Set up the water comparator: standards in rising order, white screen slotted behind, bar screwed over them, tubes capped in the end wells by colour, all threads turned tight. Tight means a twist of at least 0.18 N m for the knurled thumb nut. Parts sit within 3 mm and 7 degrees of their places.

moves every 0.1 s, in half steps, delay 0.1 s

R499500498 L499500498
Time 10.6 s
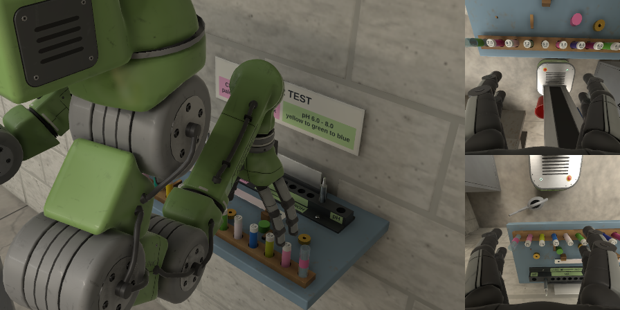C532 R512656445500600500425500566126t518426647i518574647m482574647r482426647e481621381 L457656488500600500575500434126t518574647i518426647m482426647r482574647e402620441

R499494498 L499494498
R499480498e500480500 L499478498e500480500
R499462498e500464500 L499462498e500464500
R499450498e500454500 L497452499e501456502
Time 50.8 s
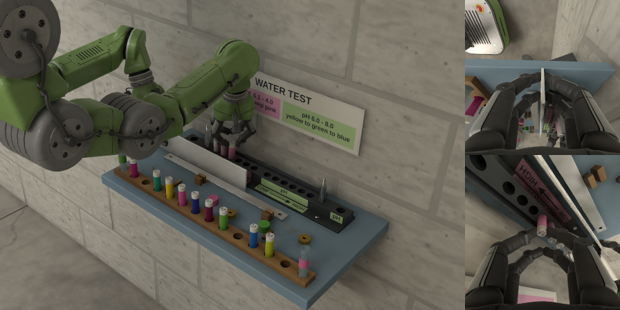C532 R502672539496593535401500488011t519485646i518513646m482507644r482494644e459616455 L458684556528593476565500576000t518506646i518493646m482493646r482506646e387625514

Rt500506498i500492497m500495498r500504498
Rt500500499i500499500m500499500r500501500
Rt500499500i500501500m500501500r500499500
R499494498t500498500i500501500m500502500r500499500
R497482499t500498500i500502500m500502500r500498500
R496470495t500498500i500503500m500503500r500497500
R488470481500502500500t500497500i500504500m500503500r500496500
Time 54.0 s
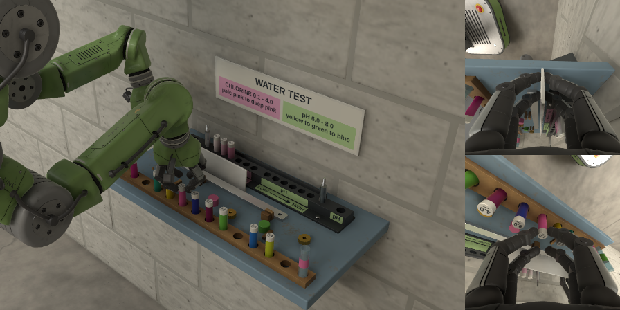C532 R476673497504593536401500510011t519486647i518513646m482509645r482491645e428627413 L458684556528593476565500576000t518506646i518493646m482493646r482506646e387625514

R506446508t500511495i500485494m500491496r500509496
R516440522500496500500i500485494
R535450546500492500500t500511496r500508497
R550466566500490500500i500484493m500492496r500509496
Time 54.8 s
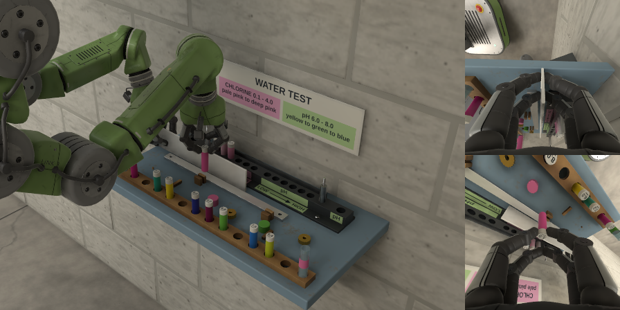C532 R491658516500594535400499500009t519487646i518513646m482506644r482494644e447620438 L458685556528593476565500576000t518506646i518493646m482493646r482506646e387625514

R561486576502490499500
R558498573502492499500
R545520555 Li500527484
R530538535501498497500
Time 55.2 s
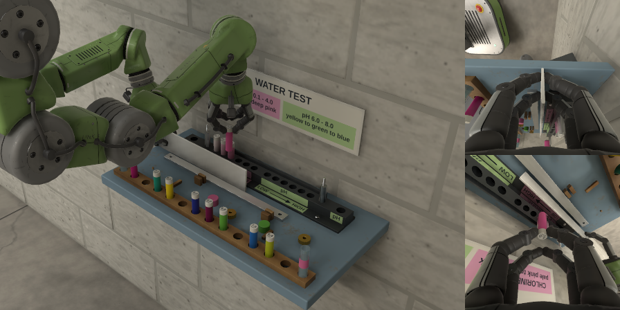C532 R503656532497594535400499494009t519487646i518513646m482506644r482494644e459613452 L458684556528593476565500576000t518506646i518493646m482493646r482506646e387625514

R513546514
R501540502
R496526495
hold
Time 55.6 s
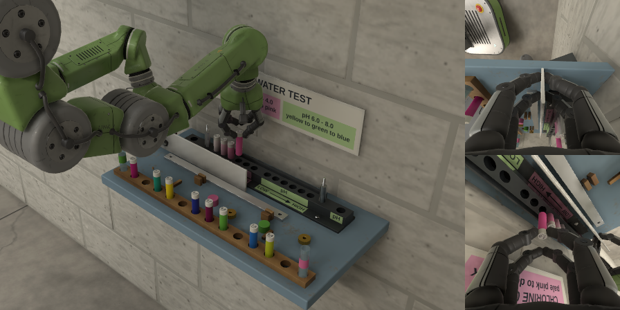C532 R506665535497594535400500493009t519487646i518513646m482506644r482494644e460615453 L458685556528593476565500576000t518506646i518493646m482493646r482506646e387625514

hold
hold
hold
hold
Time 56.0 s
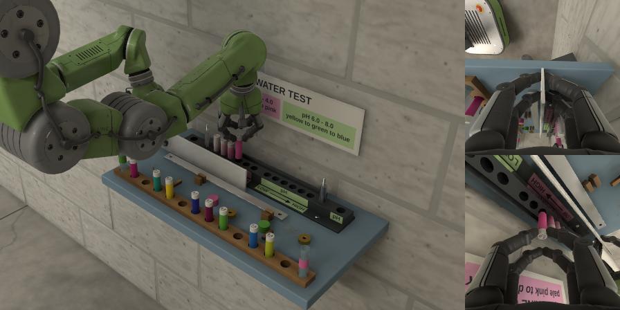C532 R506665535498593536400500493009t519487646i518513646m482506644r482494644e460615453 L458685556528593476565500576000t518506646i518493646m482493646r482506646e387625514

R499504498
R498510496
R498518496
R499526498
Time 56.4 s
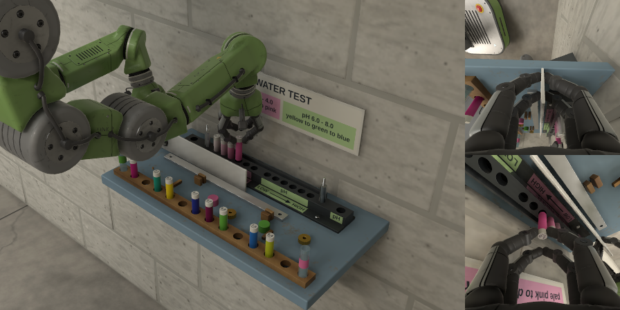C532 R506668535497593536400500493009t519487646i518513646m482506644r482494644e459616453 L458684556528593476565500576000t518506646i518493646m482493646r482506646e387625514

R499526498
R497522499
R497510499
hold
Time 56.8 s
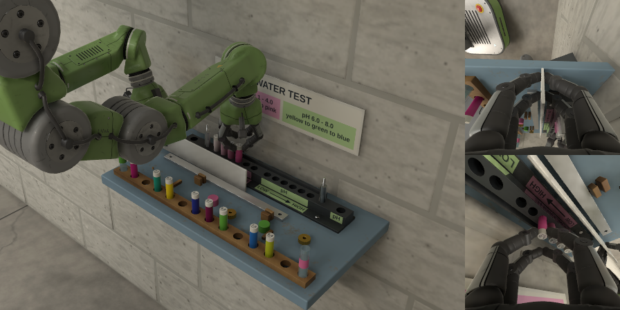C532 R506672535497593535400500493009t519487646i518513646m482506644r482494644e459617452 L458685556528593476565500576000t518506646i518493646m482493646r482506646e387625514

hold
Rt500506498i500492497m500496498r500505498
R499496498t500501500i500499500m500499500r500501500
Rt500499500i500501500m500501500r500499500
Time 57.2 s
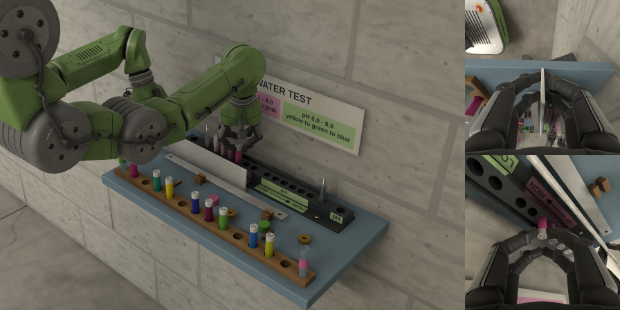C532 R506672535498593536400500493011t519487647i518514647m482506644r482494644e459617452 L458684556528593476565500576000t518506646i518493646m482493646r482506646e387625514

R499494498t500499500i500501500m500501500r500498500
R499482498t500498500i500502500m500502500r500498500
R495468498t500497500i500502500m500503500r500497500
R478460494500504500500t500495500i500504500m500508501r500493501
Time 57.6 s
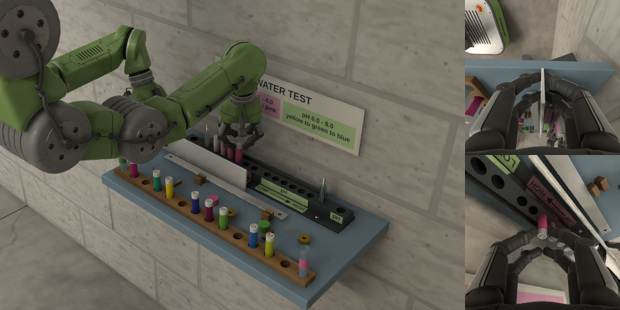C532 R506669535498593536400500493016t519484647i518516647m482508644r482491644e459617452 L458685556528593476565500576000t518506646i518493646m482493646r482506646e387625514

R458464490500510500500t500497500m500509502r500492502
R433478485500516500500m500508502r500492502
R412494483500520500500
R403502481500522500500m500503501r500497501
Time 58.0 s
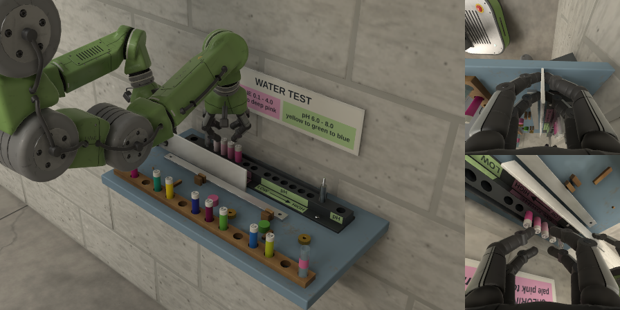C532 R494664533502593536400500504022t519481647i518519647m482517646r482483646e450620447 L458684556528593476565500576000t518506646i518493646m482493646r482506646e387625514

R400504480500522500500
R400504480501522502500e447514458 Le502500504
R400504480501524502500m500501500r500499500
R400504480499524503500
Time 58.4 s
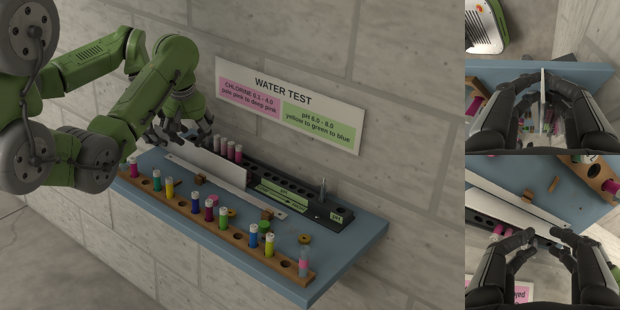C532 R476665529507593536402500518022t519481647i518519647m482519647r482481647e441624439 L458685556528593475565500576000t518506646i518493646m482493646r482506646e387625514

R399504478498522501500
R402504479500522500500
R409504480501520502500
R430512484501516502500
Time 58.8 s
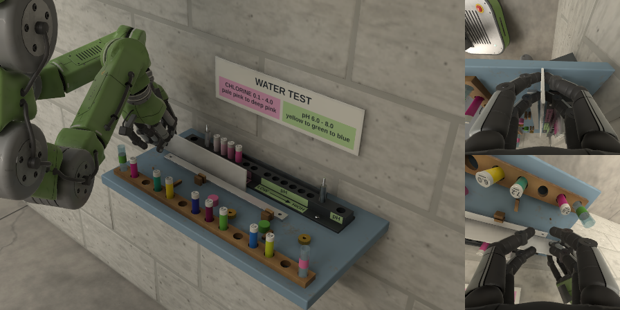C532 R453666524513593534407500536022t519481647i518519647m482519647r482481647e432627429 L458684556528593476565500576000t518506646i518493646m482493646r482506646e387625514

R452522490501512502500
R476532495
R492534497
R499522498
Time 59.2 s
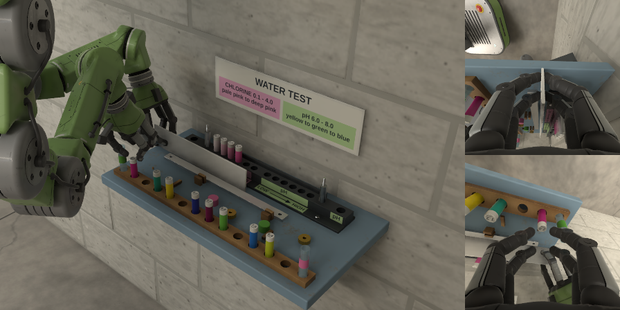C532 R447672523515593533409500541022t519481647i518519647m482519647r482481647e431628427 L458684556528593476565500576000t518506646i518493646m482493646r482506646e387625515

hold
hold
hold
R498502496t500506500i500494500m500495500r500505500
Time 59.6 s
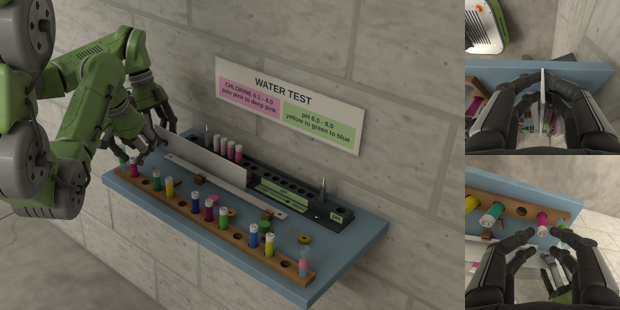C532 R447673523514593533409500541022t519481647i518519647m482519647r482481647e431629427 L458684556528593476565500576000t518506646i518493646m482493646r482506646e387625514

R498504494
Rt500506500i500494500m500495500r500505500
Rt500504500i500495500m500495500r500505500
Rt500503499i500496498m500497499r500503499
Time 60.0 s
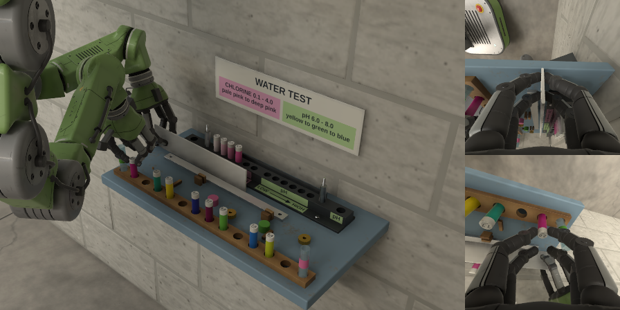C532 R447674523514593533409500541012t519486647i518515648m482514647r482486647e431629426 L458684556528593476565500576000t518506646i518493646m482493646r482506646e387625514

R499496498t500507497i500489496m500492497r500508497
R499480498t500511494i500483492m500487494r500512494
R504460498t500512494i500482492m500487494r500513494
R519450498500496500500t500513495i500481492
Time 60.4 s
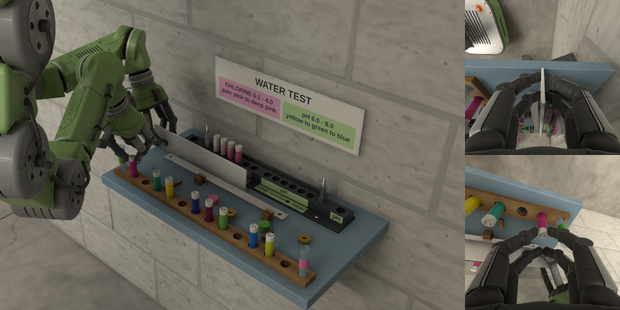C532 R447670523514593533409500541010t519487646i518514647m482506643r482494643e431628427 L458684556528593476565500576000t518506646i518493646m482493646r482506646e387625514

R539452500498490501500
R569458503497484499500
R593462504499478498500
R606464504500476500500
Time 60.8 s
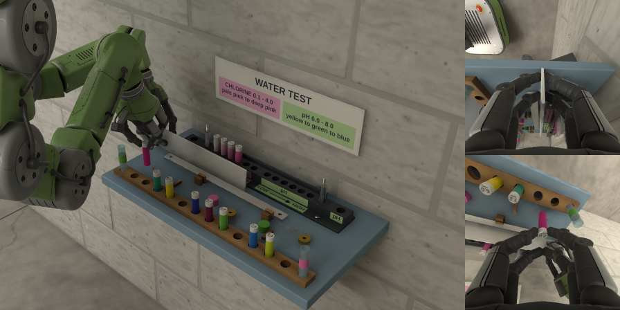C532 R460661524511593534405500531010t519488647i518514647m482506643r482494643e434625431 L458684556528593476565500576000t518506646i518493646m482493646r482506646e387625514

R608464504500474500500
R607464502502474499500
R606462503501474497500
R606462503499476498500
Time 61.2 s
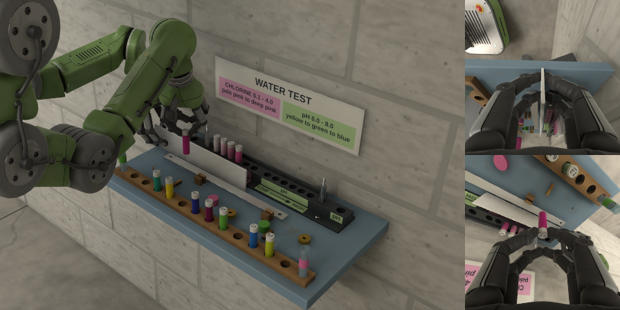C532 R483654525504593536401499512010t519488647i518514647m482506643r482494643e443620439 L458685556528593476565500576000t518506646i518493646m482493646r482506646e387625514

R605464507499476498500
R603478517499478498500
R598492525501482497500
R574518525502488499500
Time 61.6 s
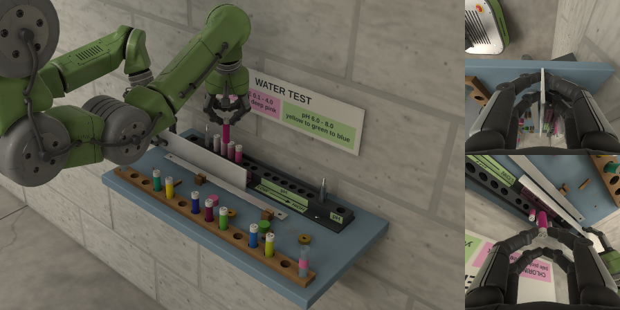C532 R504649529498594535400500496010t519488647i518514647m482506643r482494643e458612449 L458684556528593476565500576000t518506646i518493646m482493646r482506646e387625514

R545540520502494499500
R519554509
R501554502501500497500
R495554498
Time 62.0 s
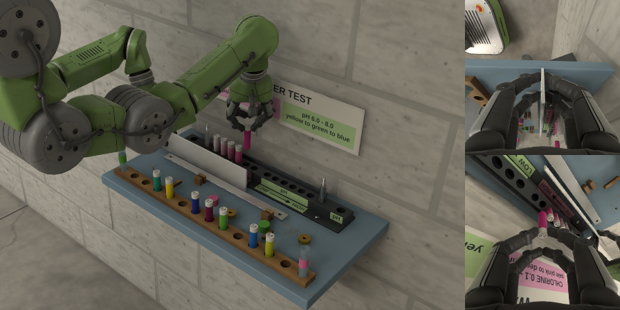C532 R511659531497593536400499493010t519488647i518514647m482506643r482494643e462613452 L458685556528593476565500576000t518506646i518493646m482493646r482506646e387625514

R495546498
R497526499
R497508499
hold
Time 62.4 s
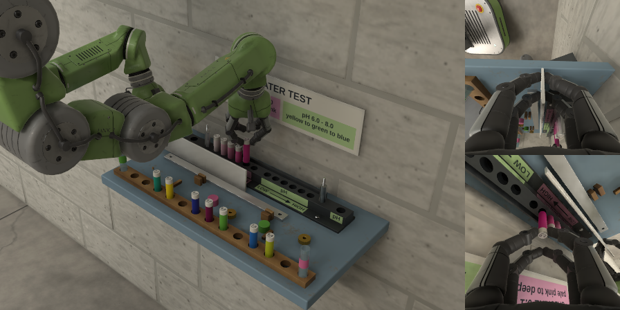C532 R511665531497593536400500493010t519488647i518514647m482506643r482494643e461615451 L458684556528593476565500576000t518506646i518493646m482493646r482506646e387625514

hold
R499502498
R499510498
R499520498
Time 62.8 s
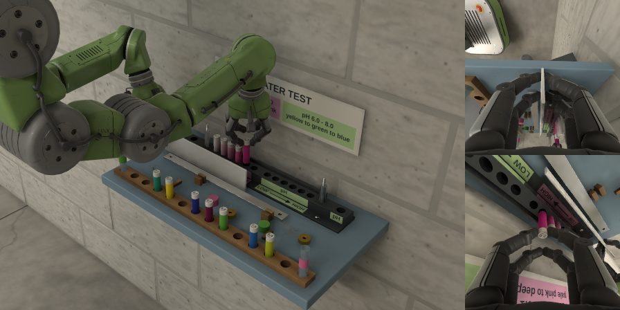C532 R511666531498593536400500493010t519488647i518514647m482506643r482494643e461615451 L458684556528593476565500576000t518506646i518493646m482493646r482506646e387625514

R499526498
R497524499
R497520499 Lt500482491i500526485m500527483
R497510499
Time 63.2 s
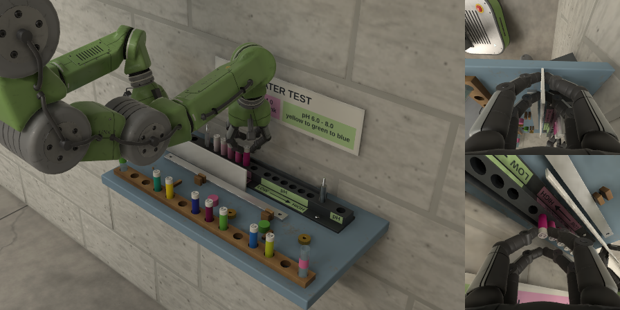C532 R511672532498593536400500493010t519488647i518514647m482506643r482494643e461617451 L458685556528593476565500576000t518506646i518493646m482493646r482506646e387625514

hold
hold
R499500498
Re504512505 Le504490505
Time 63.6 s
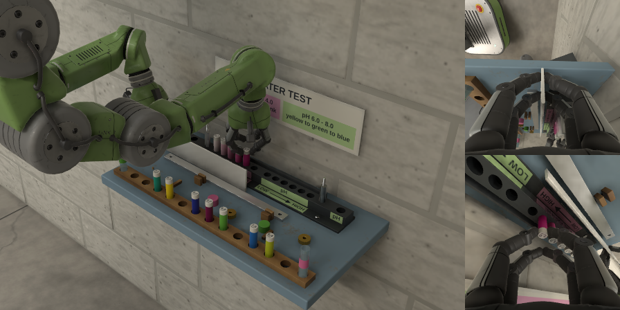C532 R511672532498593536400500493010t519488647i518514647m482506643r482494643e461617451 L458684556528593476565500576000t518506646i518492646m482493646r482506646e387625514

Re503520503
hold
hold
hold
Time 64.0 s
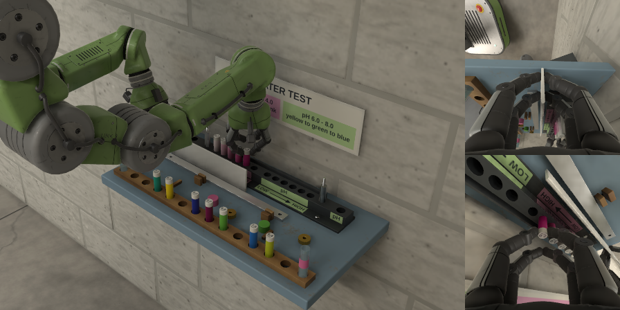C532 R511672531498593536400500494010t519488647i518514647m482506643r482494643e461620451 L458684556528593476565500576000t518506646i518492646m482493646r482506646e387625514

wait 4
R499498498t500508497i500488496m500495498r500505498
R497496499t500502499i500497499m500499499r500501499
Rt500499500i500501500m500501500r500499500
R499494498t500499500i500501500m500501500r500499500
R498482496t500498500i500502500m500502500r500498500
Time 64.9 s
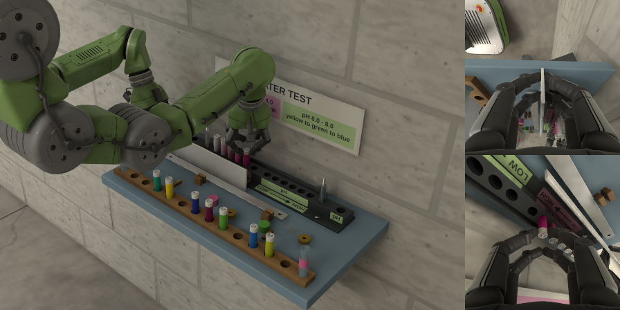C532 R511672532498593536400500493013t519486647i518516647m482507644r482493643e461620451 L458685556528593476565500576000t518506646i518492646m482493646r482506646e387625514

R497470493t500498500m500503500r500497500
R489470479500502500500t500494499i500505499m500507501r500494501
R482480458500504500500t500496499i500503499m500508502r500492502
R472492434500506500500m500508502r500492502
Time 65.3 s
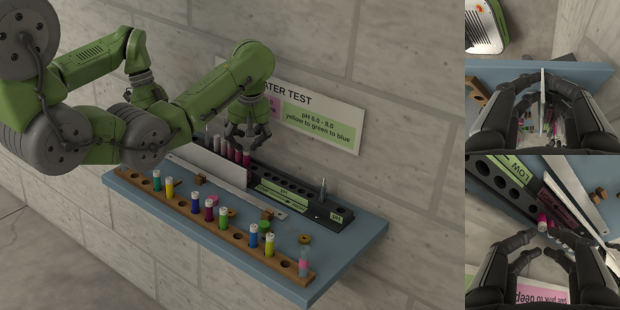C532 R510667529498593536400500494020t519482647i518519647m482512644r482489644e459621448 L458685556528593476565500576000t518506646i518492646m482493646r482506646e387625514

R464500415500508500500r500494502
R460504406498510501500m500504501
R458506403498510501500m500502501r500498501
R458506403498510501500
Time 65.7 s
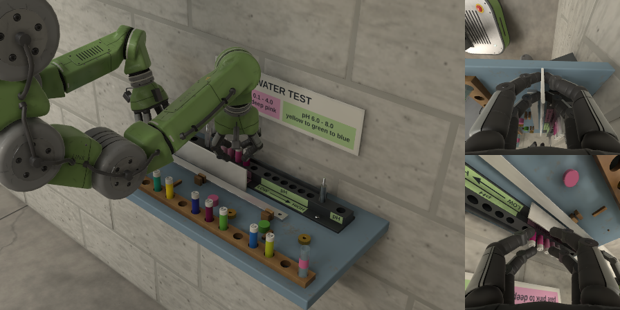C532 R503667512501593536400500501022t519481646i518520646m482518646r482482646e448627433 L458684556528593476565500576000t518506646i518492646m482493646r482506646e387625514

R459506404498510501500
R460504406500510500500
R462506412501508502500
R471506432499506503500
